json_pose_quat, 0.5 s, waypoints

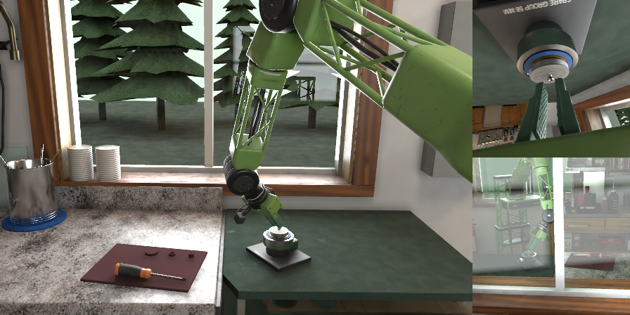R 902 -256 105, 4 -63 -78, 100 8 -1, 14. Base. Camera 69 490 581, 79 -56 -24, -57 -82 1
{"arm": {"position": [0.902, -0.256, 0.105], "rotation": [0.242, 0.636, 0.695, -0.232], "gripper": 0.014}, "base": [0.000, 0.000, 0.000]}

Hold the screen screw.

{"arm": {"position": [0.899, -0.257, 0.116], "rotation": [0.097, 0.668, 0.721, -0.155]}}
